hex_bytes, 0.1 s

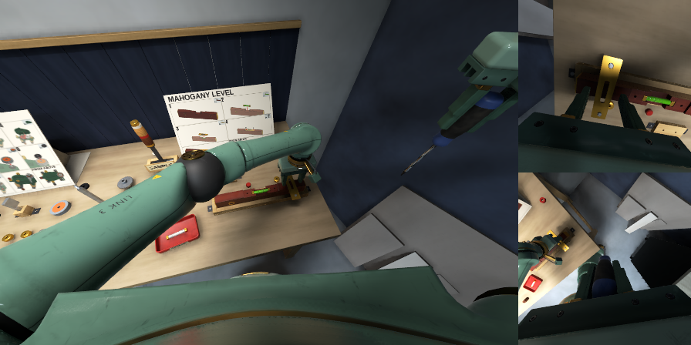R 353 196 248, 2 100 0, 97 -2 -24, 29. L 120 532 343, 0 100 0, -98 0 -20, 52. Base. Head -4 54. Camera 628, 0 81 58, 100 0 0

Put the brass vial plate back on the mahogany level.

800800800800800800FFF7FF7FF819800800800874800800800800800
